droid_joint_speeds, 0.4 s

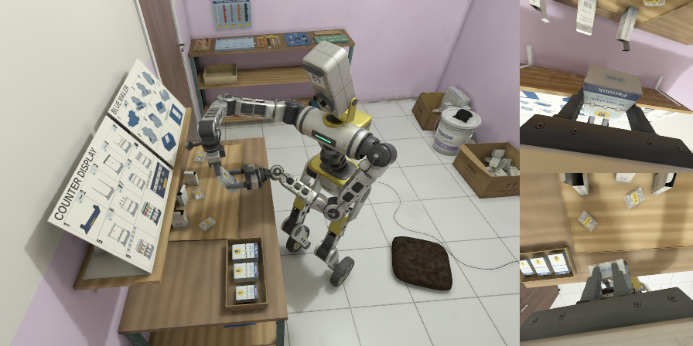R joints 105 45 -87 85 -78 105 77, 481 -242 276, -4 2 -100, -57 -82 0, 20. L joints 28 -11 -63 95 -38 -45 52, 453 -223 213, 82 -57 1, 57 82 -1, 67. Torso joints 399. Base. Camera 965 527 1104, -49 -53 -69, -70 71 -4

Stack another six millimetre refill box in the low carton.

[0.26, 0.17, -0.29, 0.20, -0.15, -0.09, 0.07, 0.60, 0.03, 0.23, 0.08, 0.11, 0.15, 0.10, -0.01, 0.42, -0.002, 0.000, 0.000, 0.000]
